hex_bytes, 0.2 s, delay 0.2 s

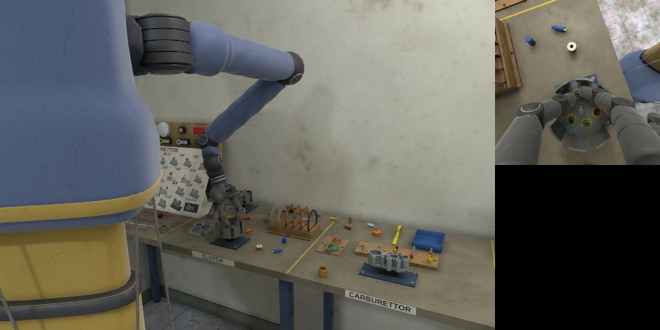R -82 556 1357, 27 94 -19, -78 10 -62, 60, tips 0 -14 177, 15 11 178, -15 126 155. Base. Camera 632, -1 22 97, 100 4 0

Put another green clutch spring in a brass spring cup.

7F680581D800800800B2E800800800800800800800800800800800800
